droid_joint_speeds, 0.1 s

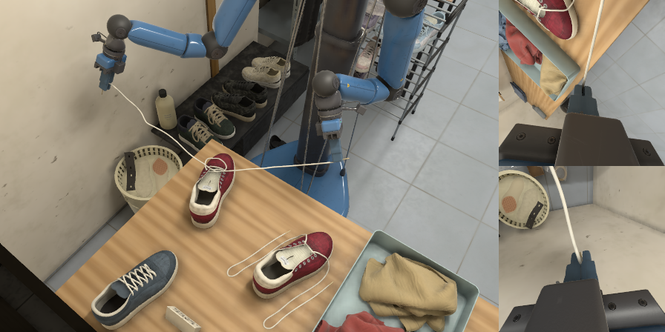R joints 43 21 98 7 -94 -133, 508 -571 1000, 40 -20 -90, 92 8 39, 5. L joints -26 -17 140 -41 -110 -62, 354 232 1015, 36 51 -78, -83 -21 -52, 2. Torso joints 739. Base. Camera 1162 424 2039, -50 -31 -81, -55 84 2

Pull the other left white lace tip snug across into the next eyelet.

[-0.24, 0.44, -0.66, 0.05, 0.30, -0.21, 1.00, 0.37, -0.22, 0.06, -0.44, 0.04, -0.32, 1.00, 0.000, 0.000, 0.000, 0.00]
